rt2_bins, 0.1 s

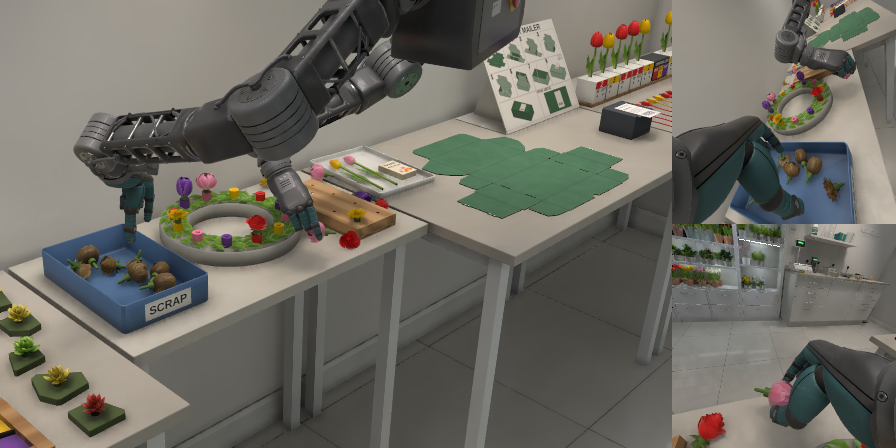R 225 76 72, -32 -28 -90, -65 76 -1, 18, tips 15 23 124, 15 68 125, 6 44 64, -10 42 57. L 418 398 166, 0 -1 -100, -32 95 -1, 48, tips 15 -4 124, 15 -89 125, 6 -44 74, -10 -40 66. Base. Camera -508 1560 866, 38 -82 -43, -90 -44 4

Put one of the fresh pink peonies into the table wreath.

0 128 128 129 129 127 128 247 128 128 128 128 128 128 128 128 128 128 128 128 128 128 128 128 128 128 129 128 128 128 128 128 128 128 128 128 128 128 128 128 128 128
